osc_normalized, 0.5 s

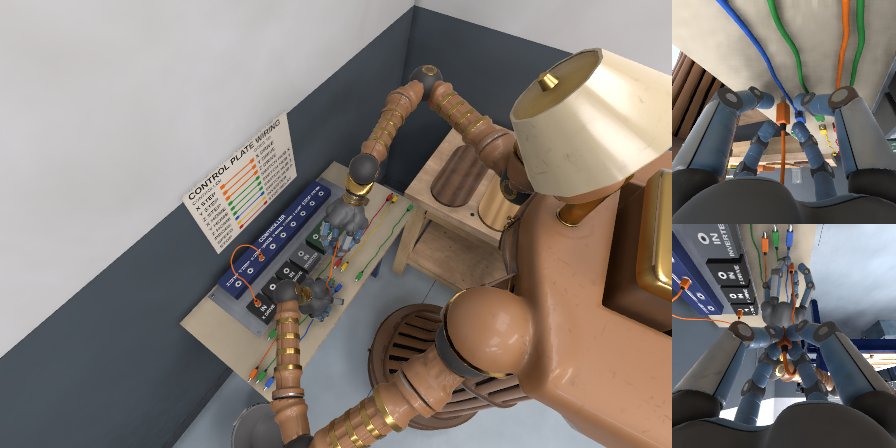R 491 90 297, 4 50 -87, -65 67 35, 9, tips 0 -15 178, 16 1 178, 0 14 178, -13 0 178. L 477 162 36, -23 -42 -88, 92 20 -34, 42, tips 0 31 178, 32 0 179, 0 -31 178, -31 0 179. Base. Camera 230 510 1221, 28 -46 -84, -86 -50 -1

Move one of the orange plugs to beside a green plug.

[0.000, 0.000, 0.000, 0.000, 0.000, 0.000, 1.00, 0.000, 0.000, 0.000, 0.000, 0.000, 0.000, 0.000, 0.000, 0.000, 0.000, 0.000, 0.000, 0.000, 0.000, 0.000, 0.000, 0.000, 0.000, 0.69, 0.000, -0.053, 0.003, -0.043, -0.001, 0.001, 0.001, 0.044, 0.005, 0.036, -0.005, 0.001, 0.000, 0.000, 0.000]
